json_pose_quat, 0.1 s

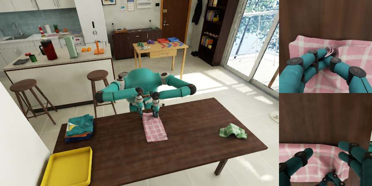R 390 -92 91, 0 -1 -100, -100 0 0, 48, tips 0 -33 145, 12 32 147, -12 33 147. L 383 53 19, 0 1 -100, 100 1 0, 0, tips 0 4 144, 12 -6 147, -12 -2 145. Base. Camera 1296 -240 959, -81 14 -58, 20 98 -5
{"right": {"position": [0.390, -0.092, 0.091], "rotation": [0.001, 0.708, -0.706, 0.004], "gripper": 0.048, "thumb": [0.000, -0.033, 0.145], "index": [0.012, 0.032, 0.147], "middle": [-0.012, 0.033, 0.147]}, "left": {"position": [0.383, 0.053, 0.019], "rotation": [0.005, -0.704, -0.710, -0.003], "gripper": 0.000, "thumb": [0.000, 0.004, 0.144], "index": [0.012, -0.006, 0.147], "middle": [-0.012, -0.002, 0.145]}, "base": [0.000, 0.000, 0.000]}

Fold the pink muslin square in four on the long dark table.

{"right": {"rotation": [0.001, 0.707, -0.707, 0.005], "thumb": [0.000, -0.032, 0.145], "middle": [-0.012, 0.032, 0.147]}, "left": {"position": [0.380, 0.052, 0.019], "gripper": 0.021, "thumb": [0.000, 0.021, 0.145], "index": [0.012, -0.020, 0.146], "middle": [-0.012, -0.019, 0.146]}}
